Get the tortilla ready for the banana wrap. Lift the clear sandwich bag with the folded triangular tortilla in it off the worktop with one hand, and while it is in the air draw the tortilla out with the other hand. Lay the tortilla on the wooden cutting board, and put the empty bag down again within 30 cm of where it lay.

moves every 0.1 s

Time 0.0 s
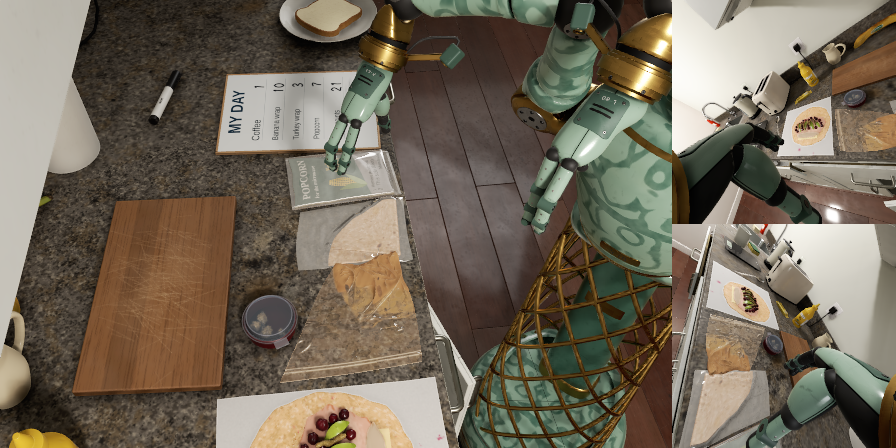C552 R510658407500600500433500426081t513490603i518589604m503590605e571601402 L558626357500600500567500574080t513510603i518411604m503411605e621604351

R502500500t500501500i500499500m500499500 L502500500t500499500i500501500m500501500
R501502499500498500500t500509501i500491501m500491500 L500505501499502503500t500491501i500509501m500509500
R501504498500495500500t500511501i500487501m500488500 L498514502498505507500t500489501i500513501m500512500
R500508496500492500500t500514501i500486501m500488500 L495524504496509511500t500486501i500514501m500512500
R500512495500488501500t500512500i500488500m500488500 L492534506495513516500t500488500i500512500m500512500
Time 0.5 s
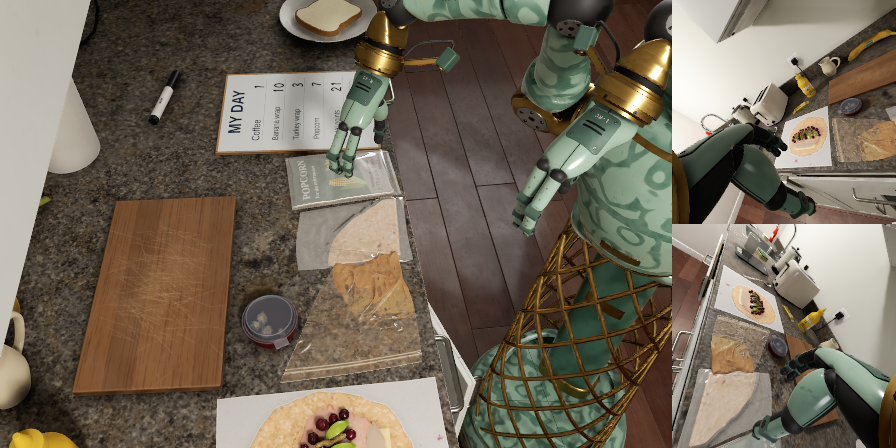C552 R510660405500600500440500420061t513502605i518575606m503577605e569601403 L555633358487599496573512567061t513498605i518425606m504423605e624604346

R499514494500486501500t500512500i500489500m500488500 L490539507494515519500t500488500i500511500m500512500
R499514494500486500500t500512500i500490500m500488500 L491541508494516519500t500488500i500510500m500512500
R499514494500486500500t500512500i500490500m500488500 L492541510494516518500t500488500i500511500m500512500
R499514494500486500500t500504500i500497500m500499500e482506498 L493541513494516518500t500496500i500503500m500501500
R499514494500486500500t501514497i500490498m500496499e481508495 L494539516494516518500t501486497i500509498m500504499e478514493
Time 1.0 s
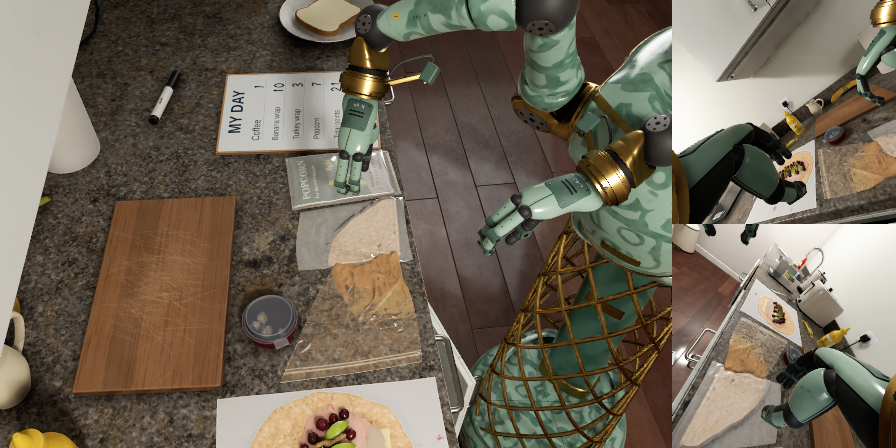C552 R509668402500600500464500407033t513517605i518562606m503564605e560602405 L549655363452588493579546541033t513483605i518439606m504437605e625606338

R499514494500486500500t500503500i500497500m500496500e482507499 L494538518494516518500t500497500i500502500m500504500e468522494
R499514493499487501500t501508498i500492498m500495499 L494537520494516519500t500492498i500508498m500505499
R500514494499487501500t500497501i500502500m500497500 L495535523495516520500t499503501i500499500m500502500
R500514495500487500500i500502500m500499500 L495533525495517520500i500498500
R500514495500488500500 L496533526494517519500e462548506
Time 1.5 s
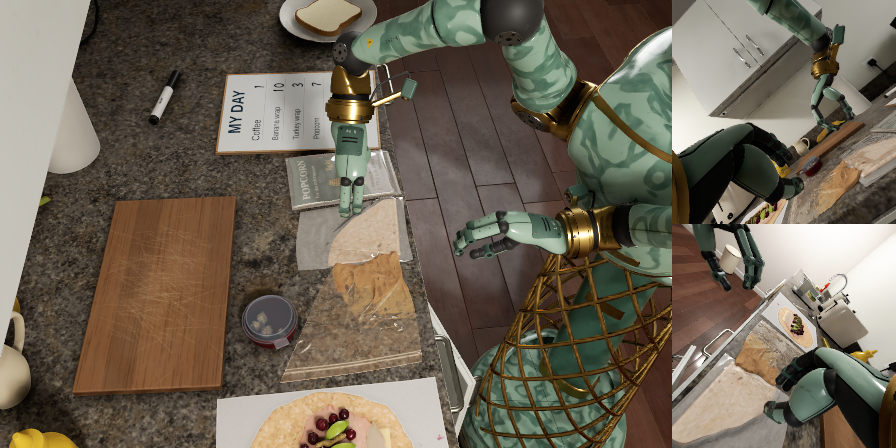C552 R507676398500600500488500401025t513521604i518558605m503559605e552606406 L544674375424565504565575512025t512479604i518442605m504441605e605622339

R501514495500489500500 L496534525494515519500e467557503
R501514495500490500500 L495533524495514518500e476559502
R501515495500492500500 L495532522496513517500e484555505
R502515496500493501500e492505500 L495532519497510515500e491554505
R503516498500495501500e489509498 L493529516498507512500e497549504
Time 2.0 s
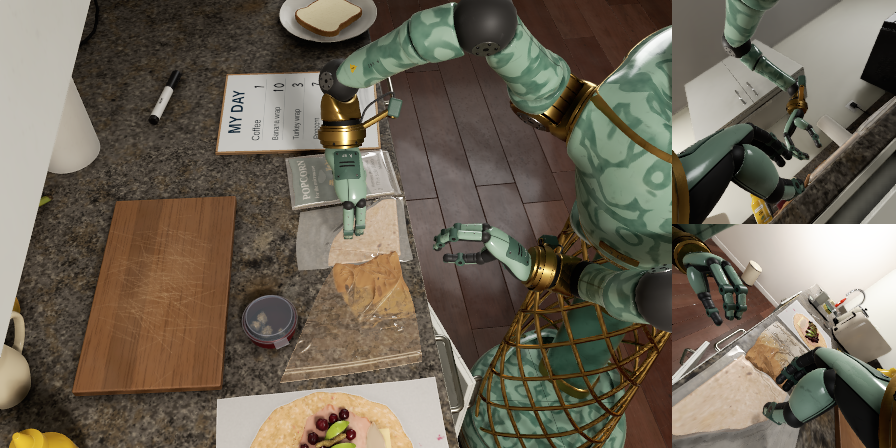C552 R507685396500600500505500400026t513520604i518558605m503559605e546609406 L540692387410540518539592493026t512480604i518441605m504441605e593652341

R503516499500498500500e489510497 L491523511500503508500e501540504
R503515499 L491515507501501505500e503527502
R503511499 L492506504e502514501
R503506500 L495501501e501504500
R502502500
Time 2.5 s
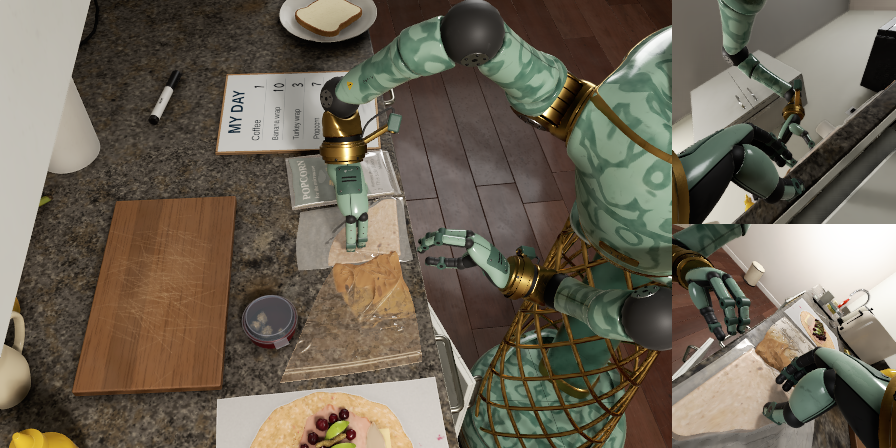C552 R508691396500600500505500400026t513520604i518558605m503559605e543612406 L535697390408534520533594493026t512480604i518441605m504441605e594665343

R502500500
hold
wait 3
R503499500 L503499500
hold
hold
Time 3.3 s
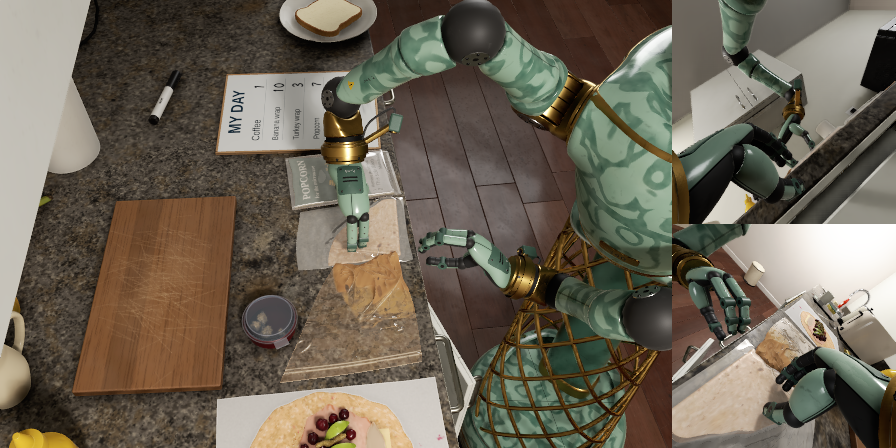C552 R508691395500600500505500400026t513520604i518558605m503559605e543612406 L535697390408534520533594493026t512480604i518441605m504441605e594665343

hold
hold
R502503500
R502505500
R502505500
R502505500
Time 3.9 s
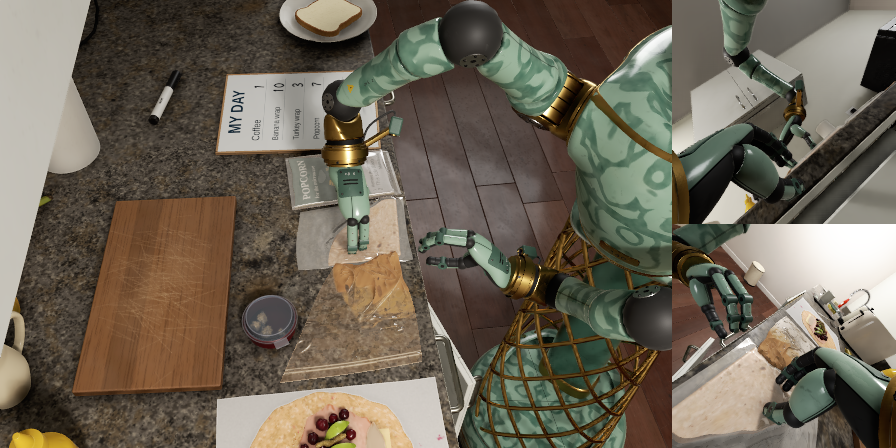C552 R508692395500600500505500400026t513520604i518558605m503558605e542612406 L535697390408534520533594493026t512480604i518441605m504441605e594665343

R502500500
R501499500i500501501
hold
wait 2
Rt499500500
hold
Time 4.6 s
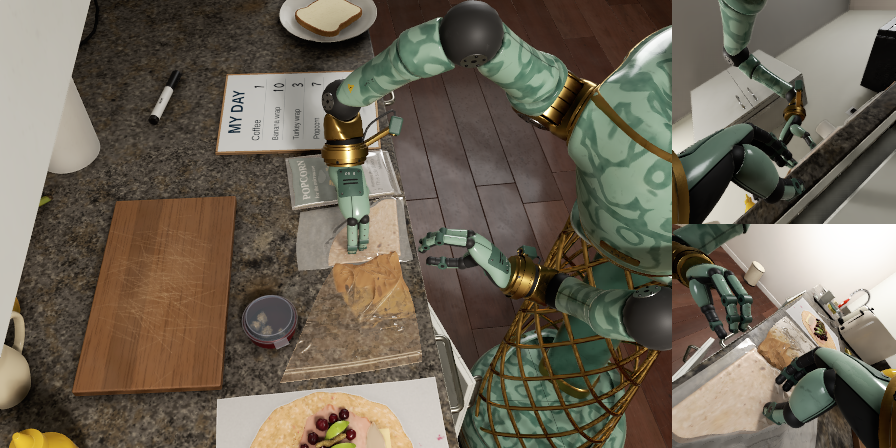C552 R508692395500600500505500400026t513520604i518559606m503559605e542612405 L535697390408534520533594493026t512480604i518441605m504441605e594665343

R503501501
R505501501 L501499500e502503497
R508500501t500499500 L500499500e503504495
R510500501 L500499500e502504497
R512501501i500501499 L500498501e502503497
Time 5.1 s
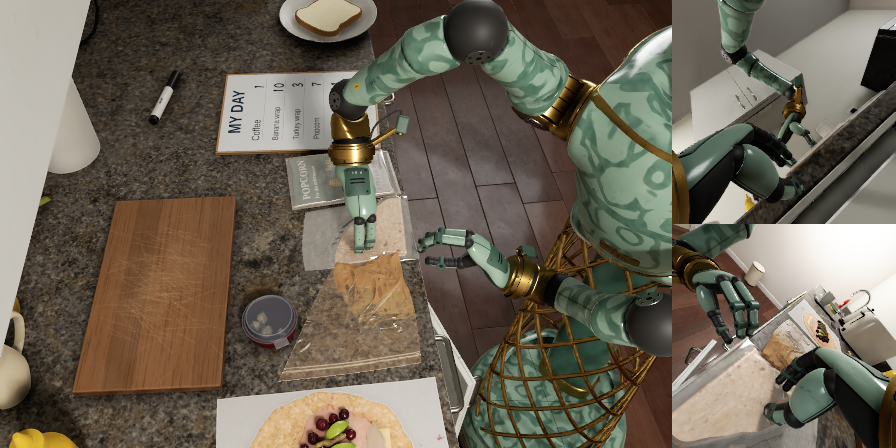C552 R511692396500600500505500400026t512520604i518558606m503559605e543611405 L535696390408534520533594493026t512480604i518441605m504441605e595666341

R512501501 L500498501e502503497
R510501501 L500498500e503504496
R508500501m500501501 L500499500e503503496
Ri500502501 Le502503498
R503501500t501504500i500500501m500499500
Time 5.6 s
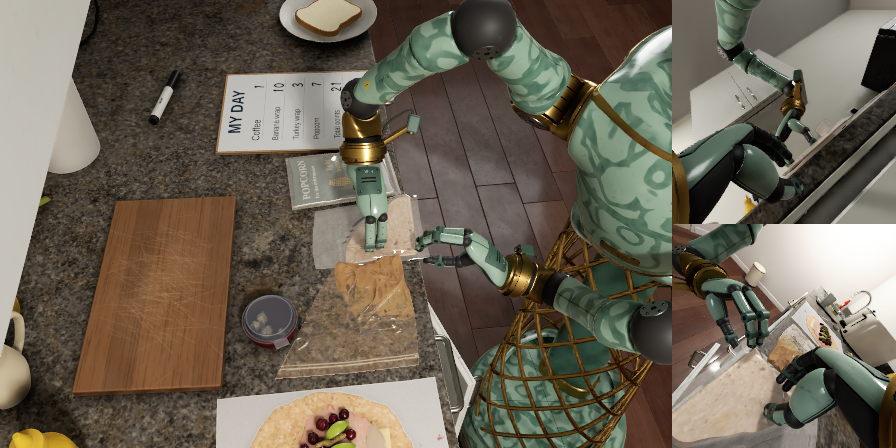C552 R514692396500600500505500400027t512520604i518560605m503559605e545610405 L534696390408534520533594493026t512480604i518441605m504441605e596668340

Rt501508499i500496500m500498499 L501499500
Rm500498499
Rt501504499i500497499m500498500
Rt500501500
Rt500499500
Ri500501500
Rt500498500
hold
Rt500498501i500501501
hold
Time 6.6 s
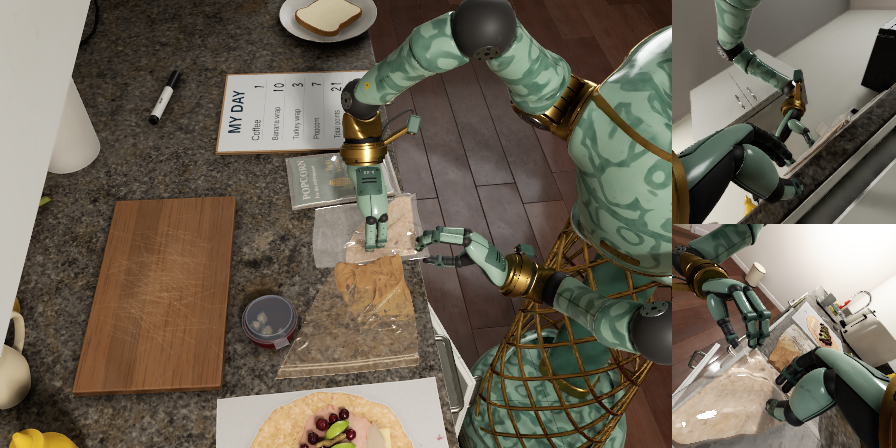C552 R515692396500600500505500400020t513524604i517557605m503556605e545610405 L534696390408534520533594493026t512480604i518441605m504441605e596668340

hold
Rt500498500 L501500502t500495500i500504500m500504500
Rt500495500i500504500m500503500 L500500503e501504500
Rt500491500i500507500m500507500 Lt500495500m500504500e502503498
R501500500t500489500i500509500m500510500 Lt500496500i500504500m500504500
R501496500t500490500i500508500m500509500 Lt500496500m500504500
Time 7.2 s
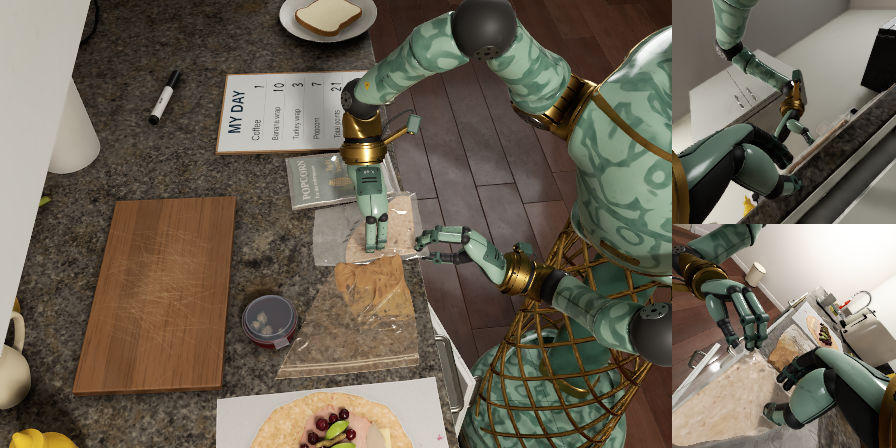C552 R515692396500600500505500400032t513518604i518563605m503562605e545610405 L534696391408534520533594493017t512475605i518445605m504445605e596669340

R499491500t500491500m500505500 Lt500496500i500504500m500504500
R492487501t500495500 Lt500496500i500504500m500504500
R483486503t500499500 Lt500495500i500504500m500504500
R473489504 Lt500495500i500504500m500505500
R465493505 Lt500495500i500504500m500505500
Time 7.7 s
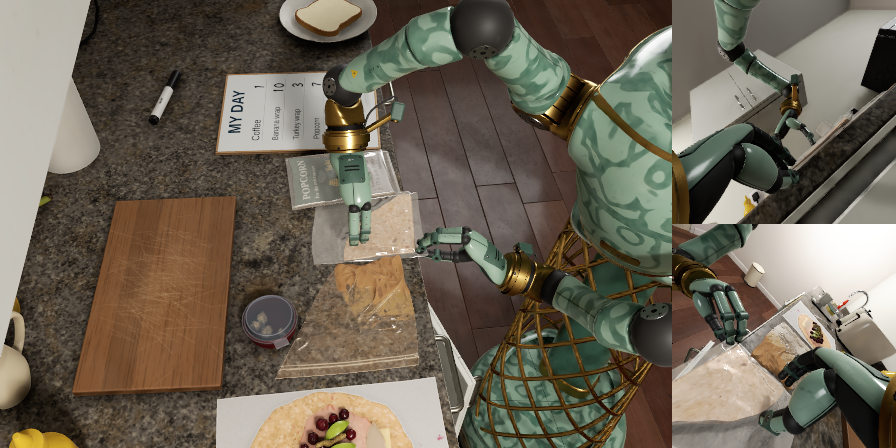C552 R507686397500600500506500400044t513511604i518567605m503567605e544611406 L534696391408534520533594493004t513468605i518451605m504452605e596669340

R461495506 Lt500495500i500504500m500505500
R462496506 L501498501t500495500i500504500m500505500
R470497505 L500493501499500498500t500495500i500505500m500505500e502497494
R479497504 L499486501499500495500t500494500i500505500m500505500e504495489
R490498502 L497478500499500492500i500507499m500506500e503487488
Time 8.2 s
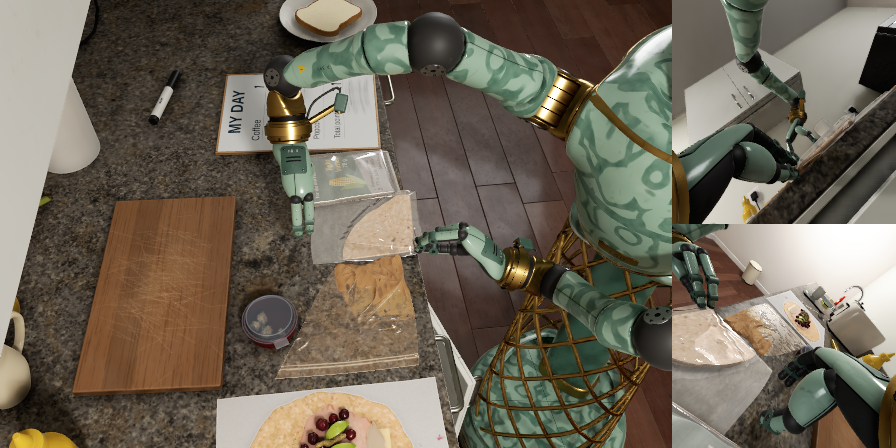C552 R488684400501600500506500400043t513511604i518567605m503567605e533620411 L533693391409538519537593492000t513466606i518455606m503458606e597668337

L495472501498500490500i500505499m500502499e500476490
L493470502497500490500t500487497i499507498m500504498
R502499500500500500500 L491470503498500490500t501482494i498510496m500505496
R502499501 L489471503498500491500t501479492i498512495m501506496
L488472503498500491500
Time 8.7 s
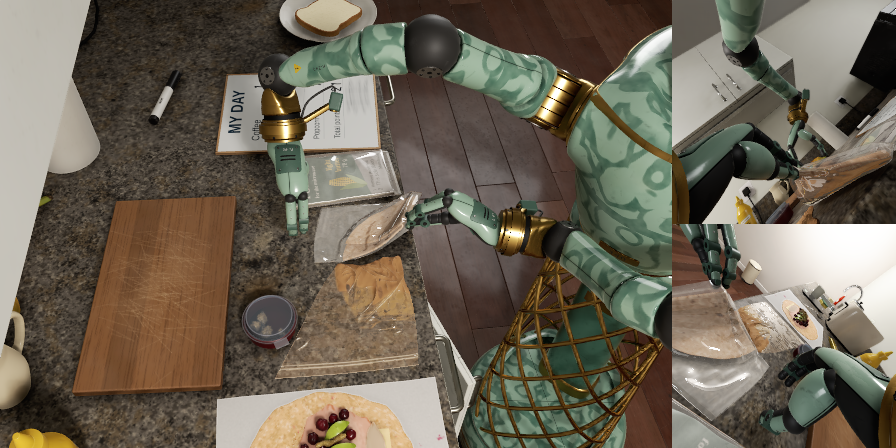C552 R487684400500600500505500400043t513511604i518567605m503567605e532620412 L528678392418555517554583489000t513464606i518455606m503459606e597652334

L487473502498500491500
L487474501498500492500m500506497
L490478501499500494500
L493484501500500496500
L497492500500500498500
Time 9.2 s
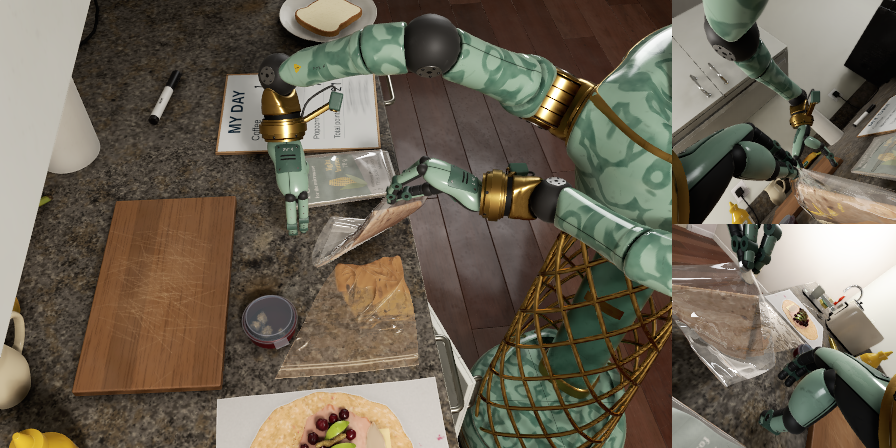C552 R487684400500600500505500400043t513511604i518567605m503567605e532620412 L521666393427566516565575486000t513464605i518454606m503459606e597638338

L501497500
hold
L502500500
hold
hold
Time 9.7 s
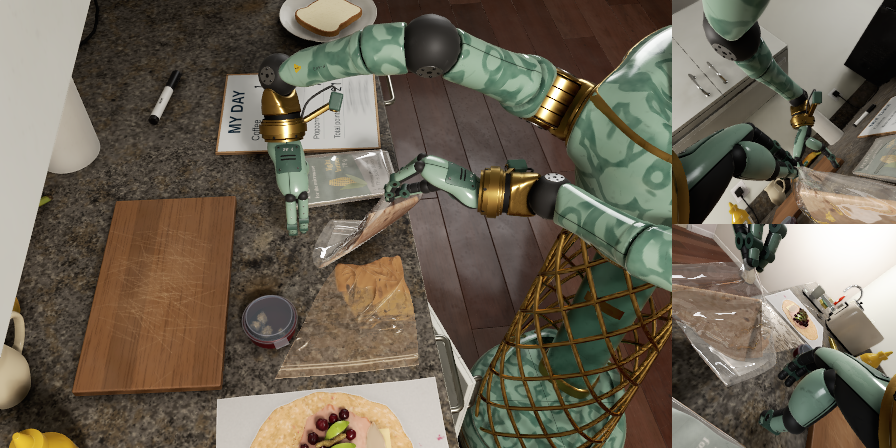C552 R487684400500600500505500400043t513511604i518567605m503567605e532620412 L521665393427567516565574486000t513463605i518454607m503460605e597637338

hold
L502501500
hold
hold
hold
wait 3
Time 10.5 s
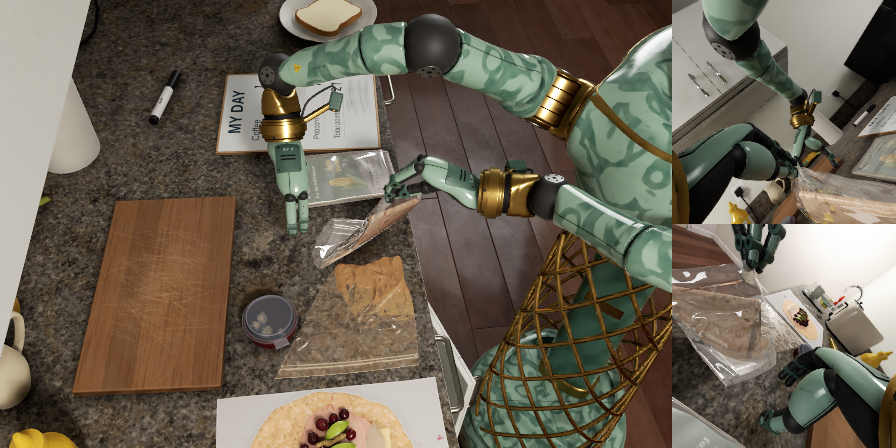C552 R487684400500600500505500400043t513511604i518567605m503567605e532620412 L521666393427567516565574486000t513463605i518454607m503460605e597637338

hold
hold
hold
hold
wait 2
L502497502
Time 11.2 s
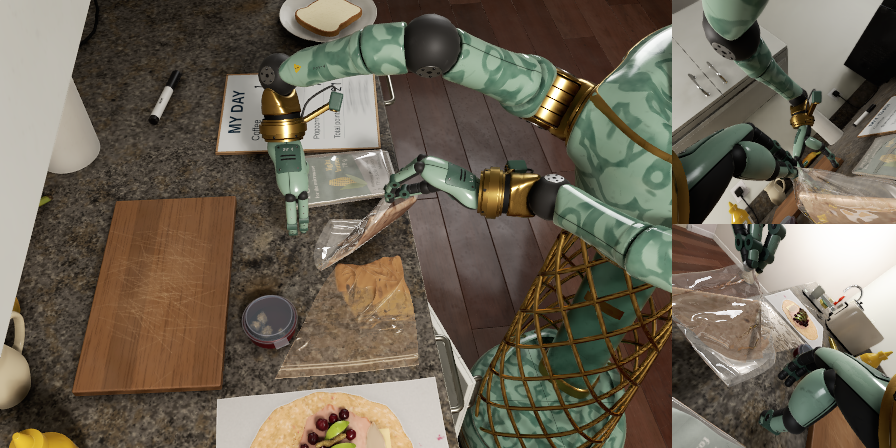C552 R487684400500600500505500400043t513511604i518567605m503567605e532620412 L521666393427567516565574486000t513463605i518454607m503460605e597637338

L501494505500501500500
L500490507499503500500
L500489508499503500500
L501490507500503500500
L501492506
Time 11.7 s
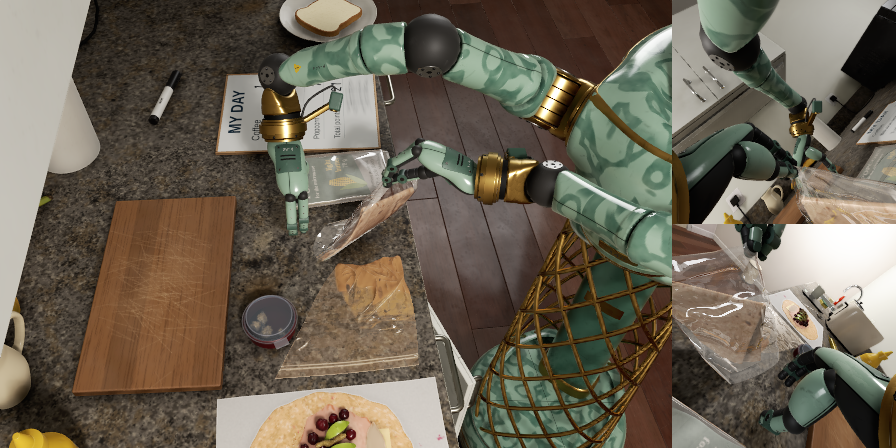C552 R487684400500600500505500400043t513511604i518567605m503567605e532620412 L520661396428567518565574483000t513463605i518454607m503460605e597634340

hold
hold
hold
hold
hold
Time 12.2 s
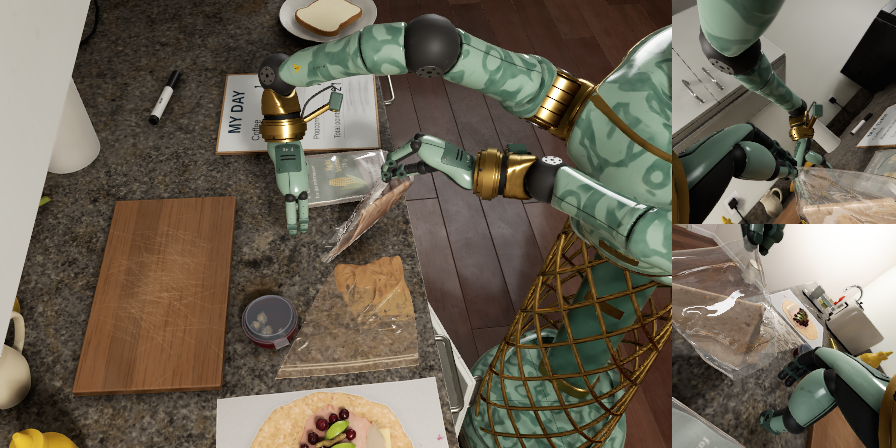C552 R487684400500600500505500400043t513511604i518567605m503567605e532620412 L520660397428567519565574483000t513463605i518454607m503460605e597633340

hold
hold
hold
hold
hold
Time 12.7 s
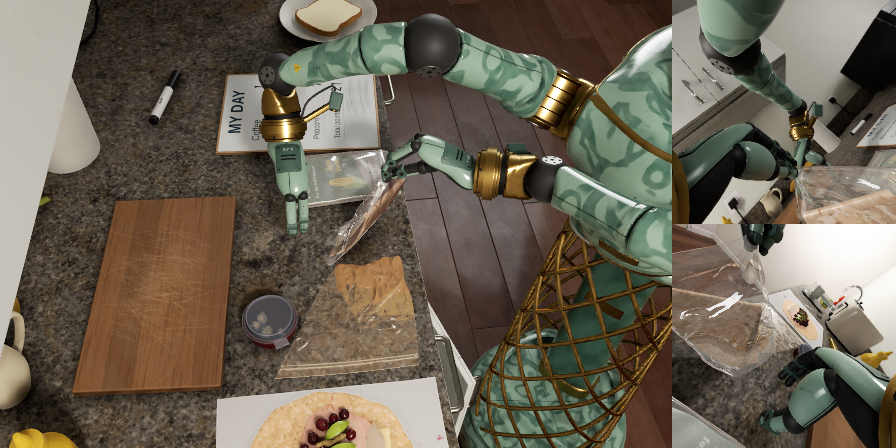C552 R487684400500600500505500400043t513511604i518567605m503567605e532620412 L520660397428567519565574483000t513463605i518454607m503460605e597633340

hold
L503497501
L504495501
L505494501e500501499
L505495501
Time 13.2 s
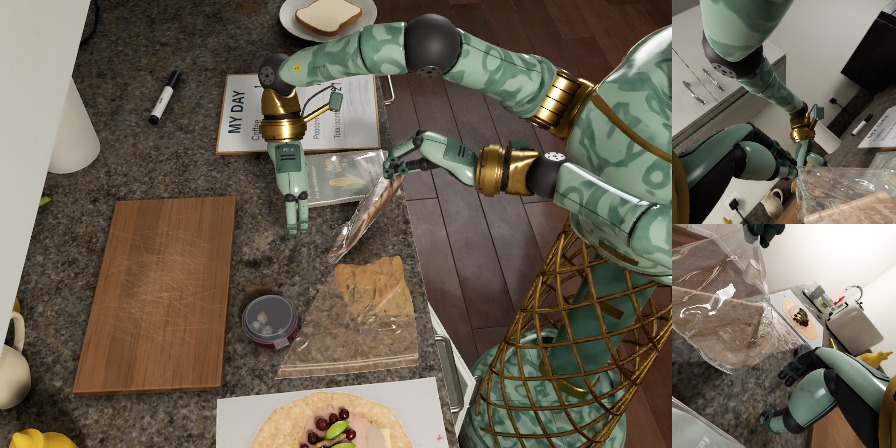C552 R487684400500600500505500400043t513511604i518567605m503567605e532620412 L521659397428567519565574483000t513463605i518454607m503460605e598633340

L503497501
hold
R502500500
hold
hold
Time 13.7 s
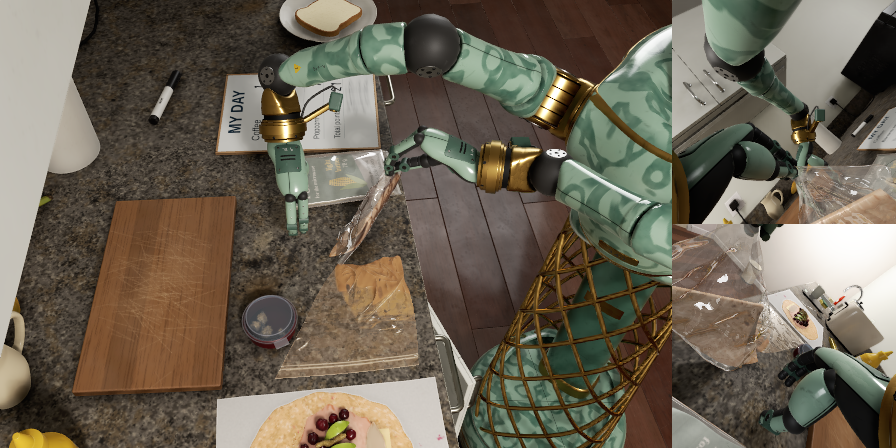C552 R487684400500600500505500400043t513511604i518567605m503567605e532620412 L521658398428567519565574483000t513463605i518454607m503460605e598633340

hold
L503499500
hold
hold
L502499499
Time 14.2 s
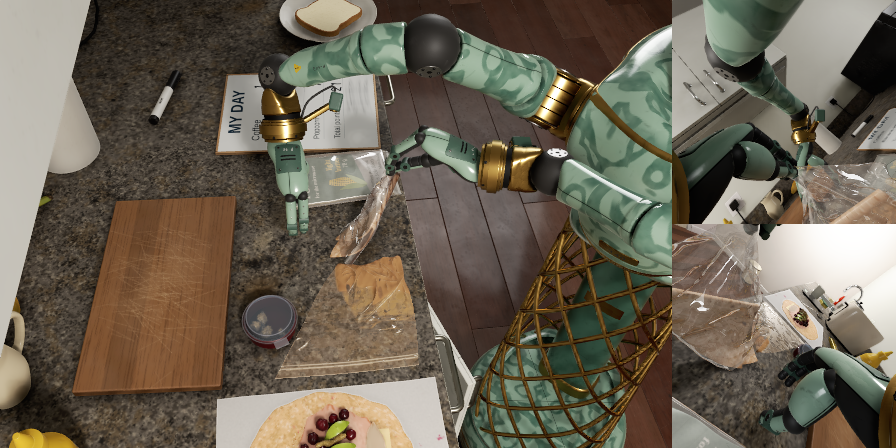C552 R487684400500600500505500400043t513511604i518567605m503567605e532620412 L521658398428567519565574483000t513463605i518454607m503460605e598632340

hold
hold
hold
hold
hold
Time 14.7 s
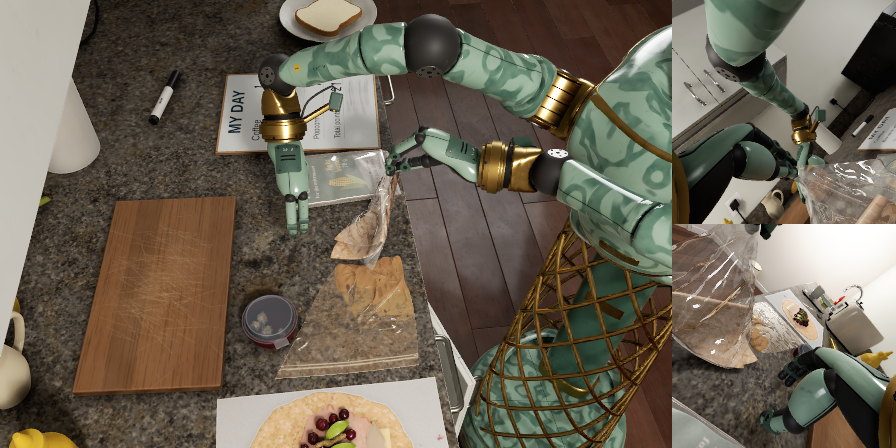C552 R487684400500600500505500400043t513511604i518567605m503567605e532620412 L521658397428567519565574483000t513463605i518454607m503460605e598632340

hold
hold
hold
hold
hold
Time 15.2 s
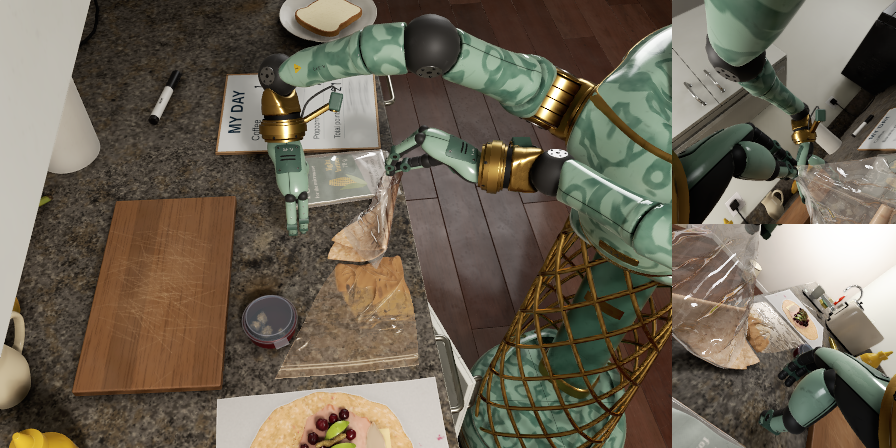C552 R487684400500600500505500400043t513511604i518567605m503567605e532620412 L521658397428567519565574483000t513463605i518454607m503460605e598632340

hold
hold
hold
hold
hold
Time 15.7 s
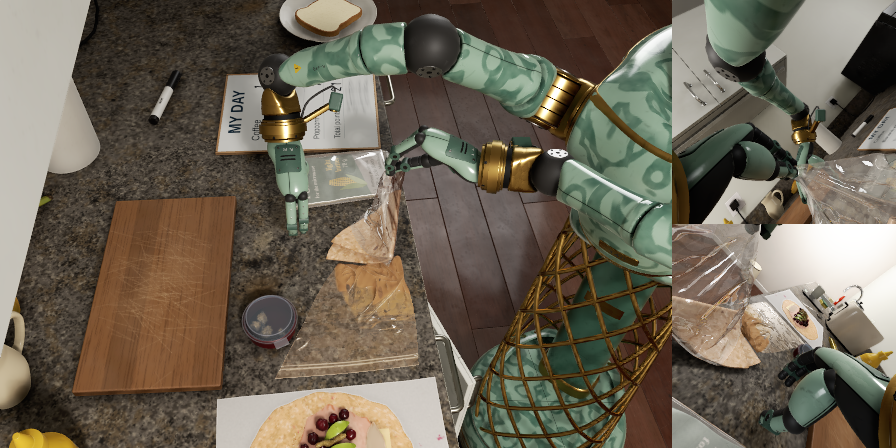C552 R487684400500600500505500400043t513511604i518567605m503567605e532620412 L521658397428567519565574483000t513463605i518454607m503460605e598632340

hold
hold
hold
hold
hold
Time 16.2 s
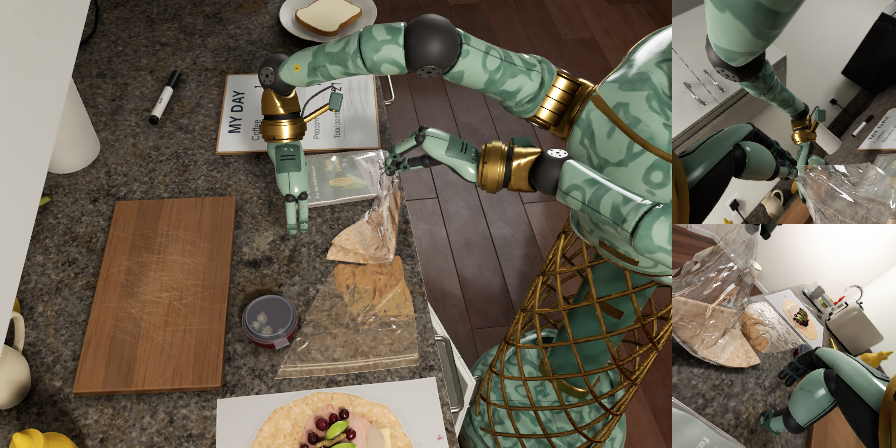C552 R487684400500600500505500400043t513511604i518567605m503567605e532620412 L521658398428567519565574483000t513463605i518454607m503460605e598632340

hold
hold
hold
hold
hold
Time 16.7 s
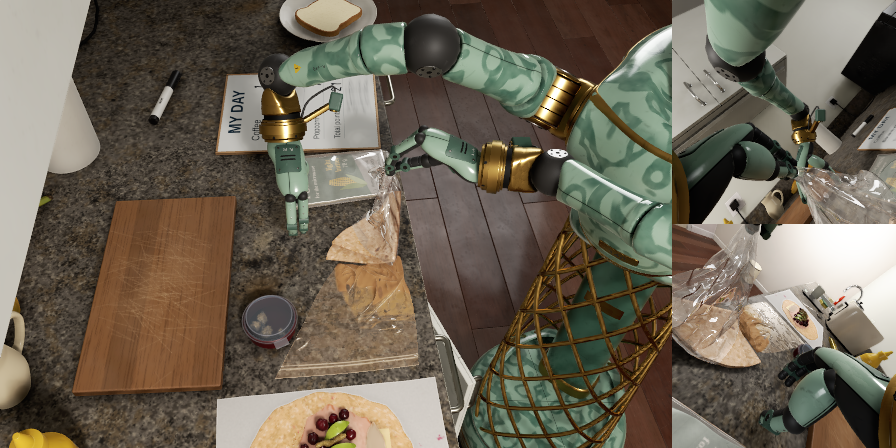C552 R487684400500600500505500400043t513511604i518567605m503567605e532620412 L521658397428567519565574483000t513463605i518454607m503460605e598632340

hold
hold
hold
hold
hold
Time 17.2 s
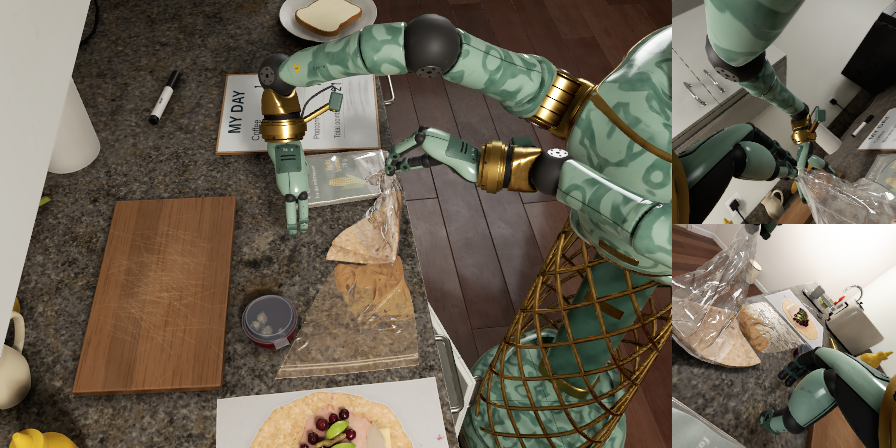C552 R487684400500600500505500400043t513511604i518567605m503567605e532620412 L521658398428567519565574483000t513463605i518454607m503460605e598632340

hold
hold
hold
hold
hold
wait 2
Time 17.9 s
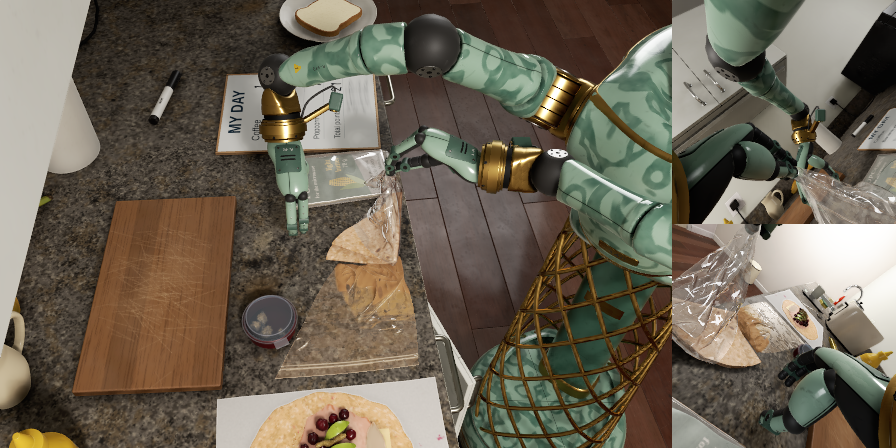C552 R487684400500600500505500400043t513511604i518567605m503567605e532620412 L521658397428567519565574483000t513463605i518454607m503460605e598632340

hold
hold
hold
hold
hold
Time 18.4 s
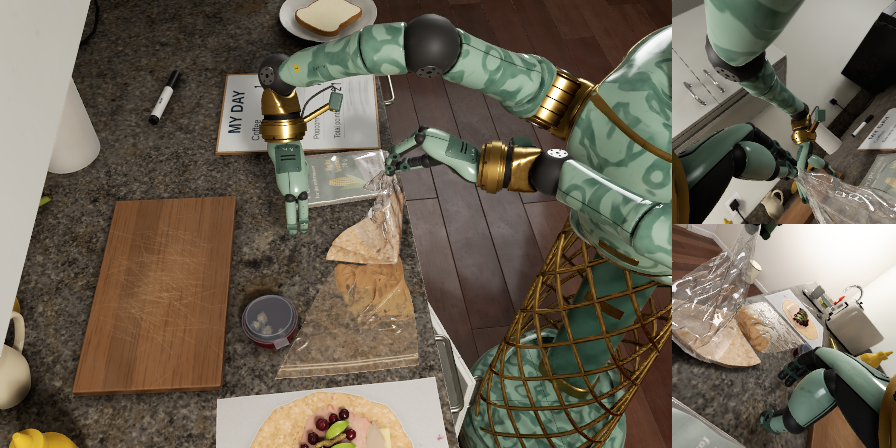C552 R487684400500600500505500400043t513511604i518567605m503567605e532620412 L521658398428567519565574483000t513463605i518454607m503460605e598632340

hold
hold
hold
R506501499t500499500i500501500m500502500 L506506500500500502500
R510502497 L510514501501500504500
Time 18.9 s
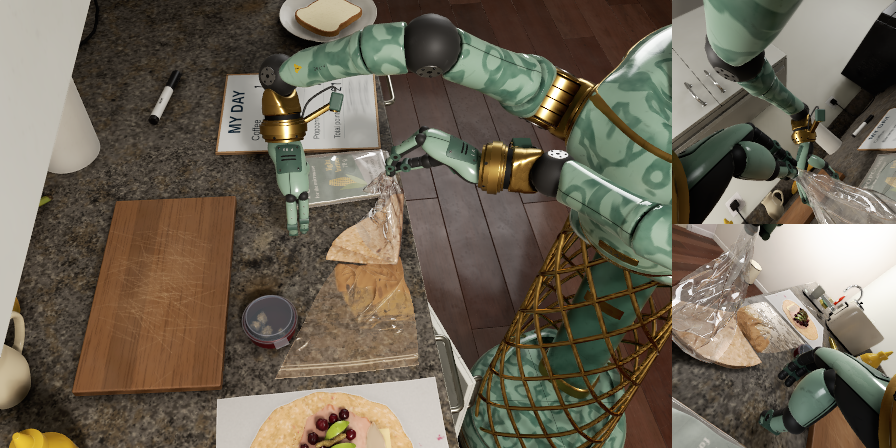C552 R488684400500600500505500400044t513511604i518567605m503567605e532620411 L522659398428566519564575483000t513463605i518454607m503460605e598633340

R515503495 L515522500502501506500
R518504494 L519528500502501507500
R519504493 L522530500502501507500
R519504494 L524528499502501507500
R519504494 L526526498502501507500
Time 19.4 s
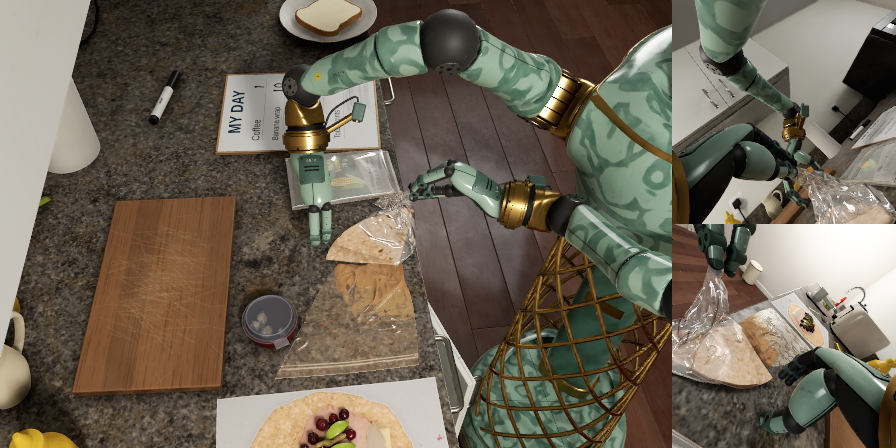C552 R496687397500600500505500400045t512511604i518568605m503569605e537616407 L531673397420556522554583485000t513462605i518454607m503460605e596648335

R519504494 L526524498502501507500
R515504495 L522520499501501505500
R511503497 L516514499501500503500
R507501499 L509507499500500502500
L504502500
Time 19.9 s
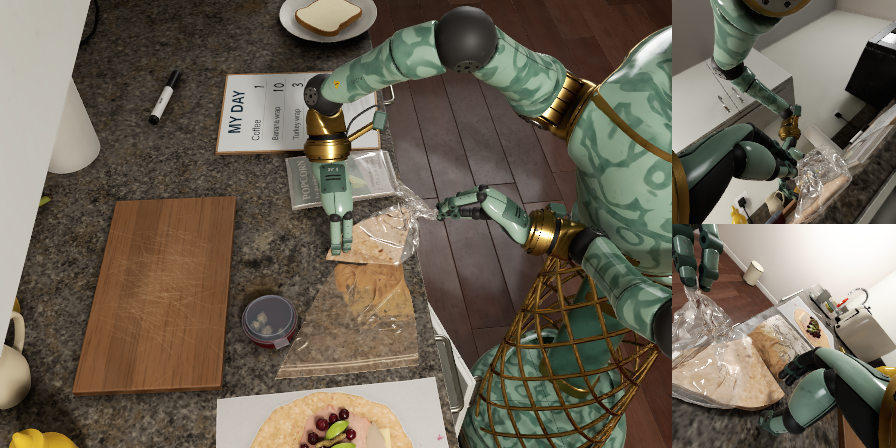C552 R502688394500600500505500400045t512511604i518568605m503569605e541614405 L540682397416548524546588487000t513462605i518454607m503460605e597657334

hold
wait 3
L501500500
hold
hold
hold
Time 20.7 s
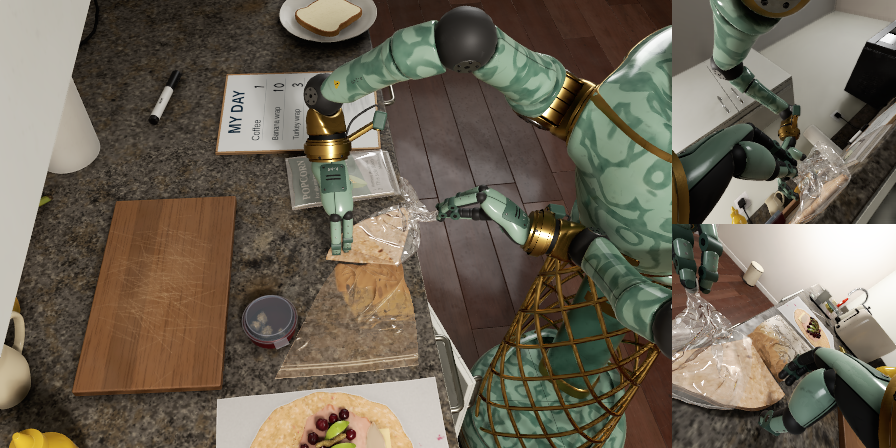C552 R502688394500600500505500400045t512511604i518568605m503569605e541614405 L540682397416548524546588486000t513462605i518454607m503460605e597657334

hold
hold
hold
hold
hold
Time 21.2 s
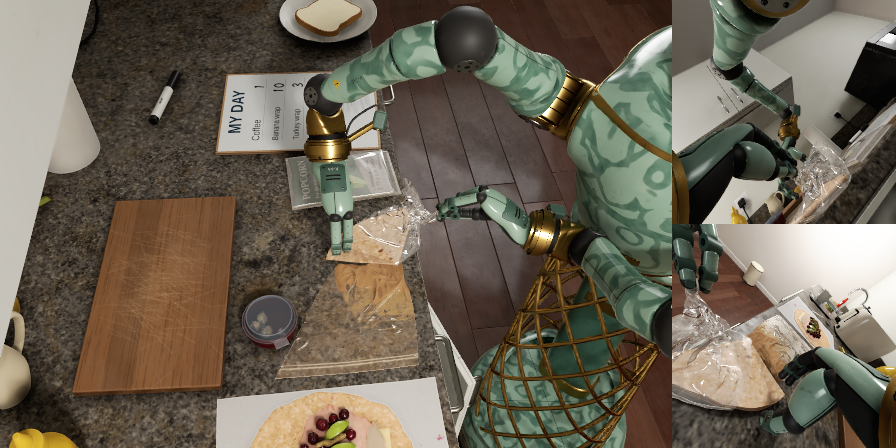C552 R502688394500600500505500400045t512511604i518568605m503569605e541614405 L540682397416548524546587486000t513462605i518454607m503460605e597657334

hold
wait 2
R502504499500500501500
R503509499
R503511499 L501500500
R503510500
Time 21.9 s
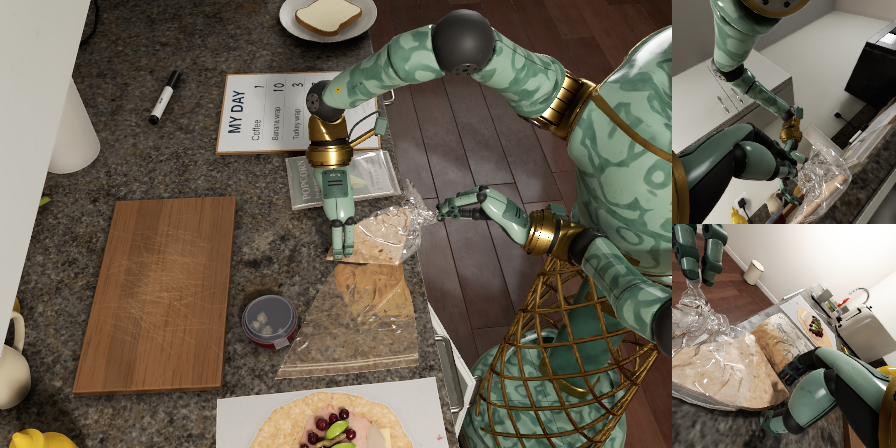C552 R503692394500600500505500400045t512510604i518568605m503569605e540615405 L540682397416548524546588486000t513462605i518454607m503460605e597657334

R502506500
hold
hold
hold
Rm500500501
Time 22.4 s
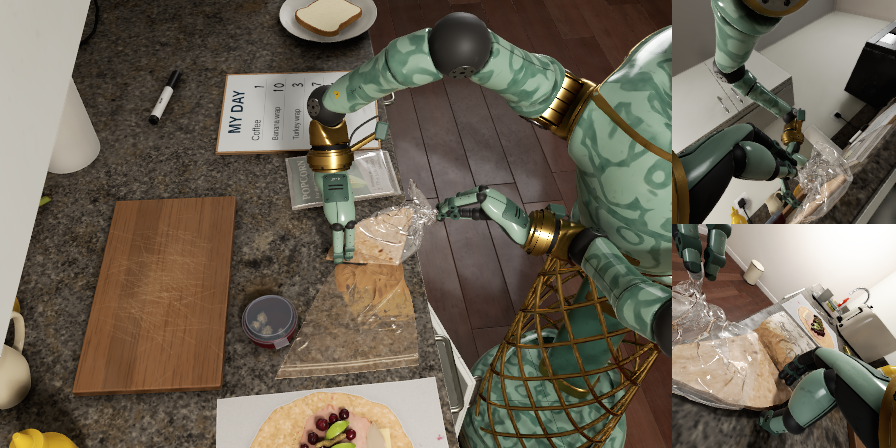C552 R503693394500600500505500400045t512510604i518568605m503569605e539616405 L540682397416548524546588486000t513462605i518454607m503460605e597657334

Ri500501501
Rt500502501i500499501m500498501
Rt500506500i500495500m500495500
Rm500494500
Ri500495500m500494500
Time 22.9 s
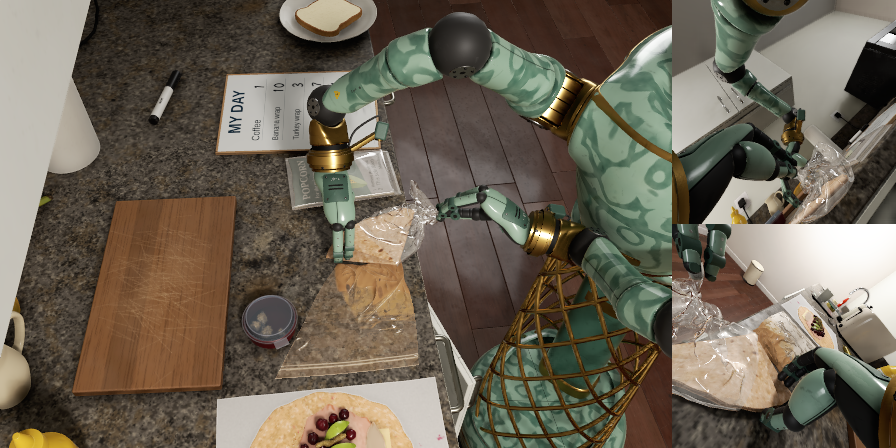C552 R503693394500600500505500400038t513514604i517565605m503565606e539616405 L540682397416548524546588486000t513462605i518454607m503460605e597657334

Rt500504500i500495500m500494500
Ri500495500m500494500
R502501501i500494500m500494500
Rt500504501i500494500m500494500
Rt500504500i500494500m500494500
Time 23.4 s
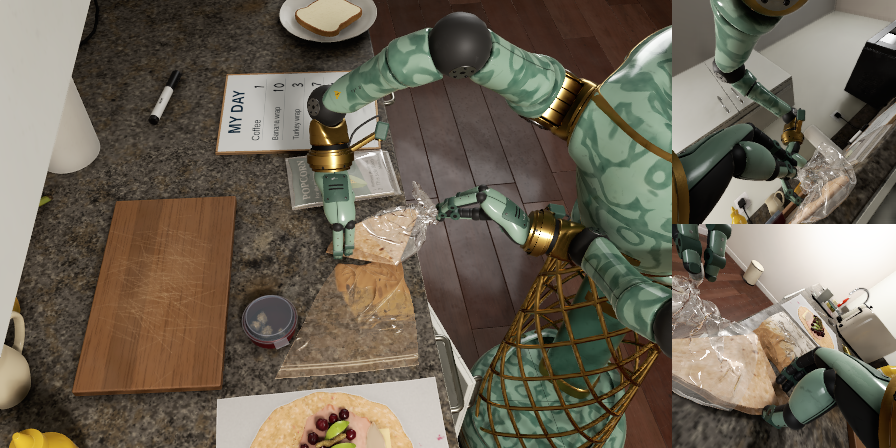C552 R503693394500600500505500400029t512517605i517558606m503558606e539616405 L540682397416548524546588486000t512462605i518454606m503460605e597657334

Rt500505500i500494500m500494500
Rt500507499i500493499m500494499
Ri500493500m500493500
Rt500506500i500494500m500494500
Ri500494500m500494500
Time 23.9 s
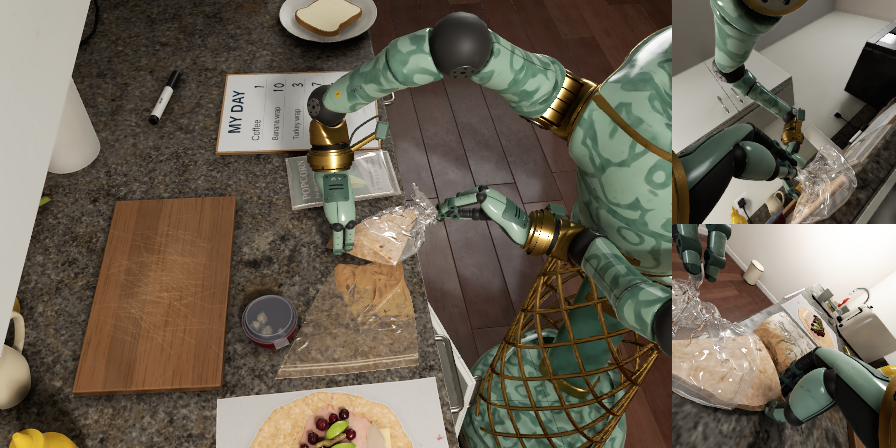C552 R503693394500600500505500400015t512522605i517551606m503549606e539616405 L540682397416548524546588486000t512462605i518454606m503460605e597657334

Rt500505500i500493499m500493499
Rt501507499i500492499m500493499
Rt501507499i500493499m500493499
Rt501503499i500493498m500493499
Rt501507499i500496499m500497499
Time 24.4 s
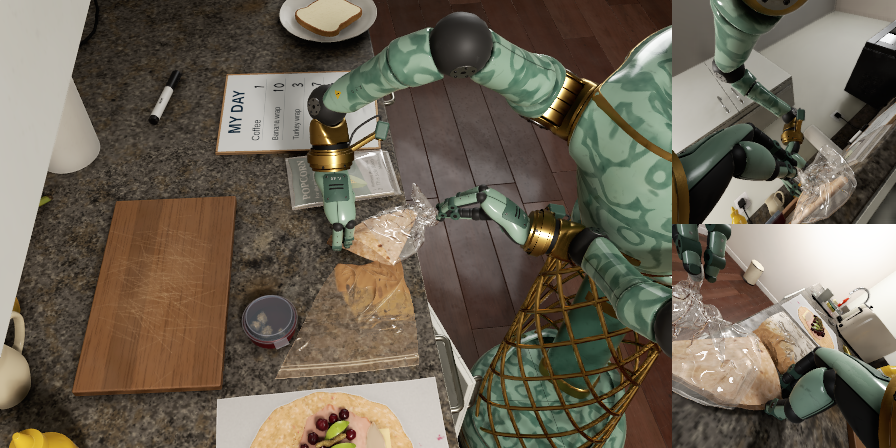C552 R503693394500600500505500400008t512523605i518545606m503542606e539616405 L540682397416548524546588486000t512462605i518454606m503460606e597657334

Rt501512498i499493498m501497498
Rt501517496i499491497m501496497
Rm501495497
Rt502517495i499490496m500494497
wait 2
Rm501494497
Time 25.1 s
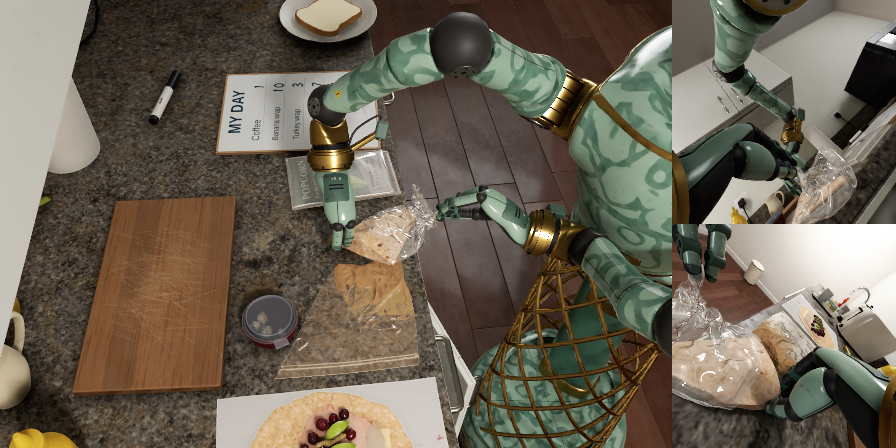C552 R503693394500600500505500400006t512524605i517543606m503543606e539616405 L540682397416548524546588486000t512462605i518454606m503460606e597657334

hold
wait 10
R502501501500501500500
R503500502
R506499503
R510499505e502496505
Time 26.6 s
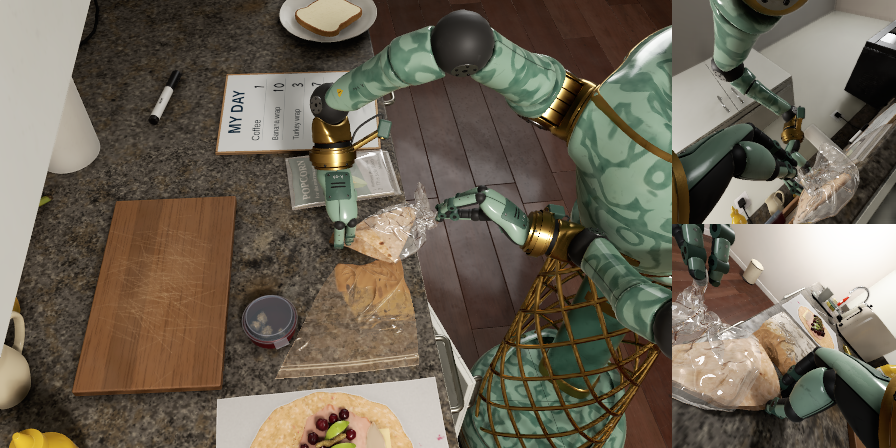C552 R504692395500600500505500400006t512524605i517543606m503543606e540615405 L540682397416548524546587486000t512463605i518455606m503460606e597657334

R512498507
R512498507
R511499507
R511500506
R510499505
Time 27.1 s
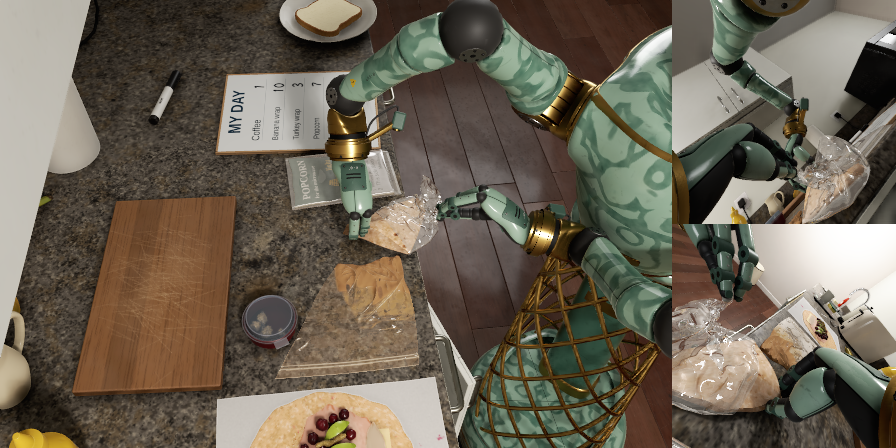C552 R510692398500600500504500400006t512524605i517543606m503543606e542612407 L540682397416548524546588486000t512463605i518455606m503460606e597657334

R508499504
R505500503
hold
hold
hold
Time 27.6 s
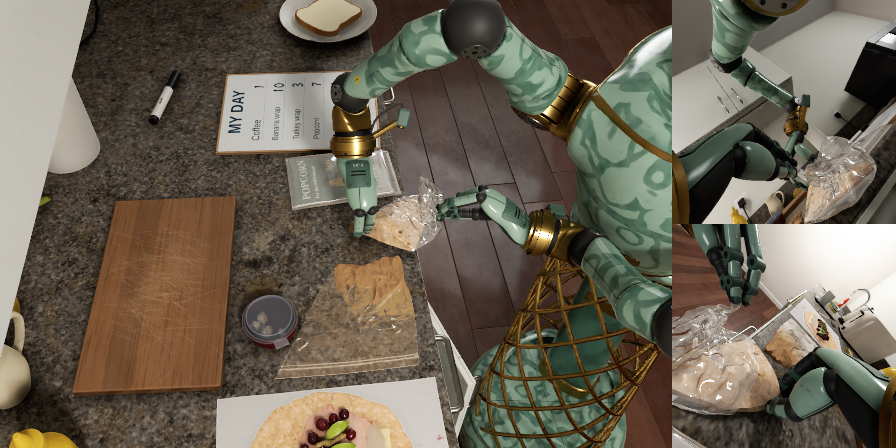C552 R511692399500600500505500400006t512524605i517543606m503543606e543611407 L540682397416548524546588486000t512463605i518455606m503460606e597657334

hold
hold
hold
hold
hold
